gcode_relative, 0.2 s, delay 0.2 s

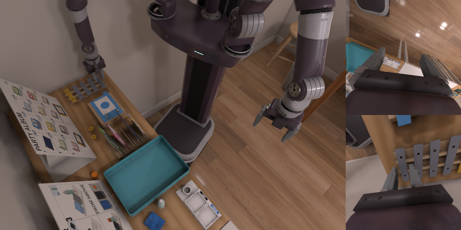R 340 -396 845, 0 0 -100, 95 -31 0, 32. L 302 453 1110, 0 0 -100, 0 100 0, 94. Base. Camera 828 361 1765, -48 -27 -83, -56 82 6

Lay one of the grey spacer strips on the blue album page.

T1 G91 G1 X-0.5 Y0.4 Z-5.8
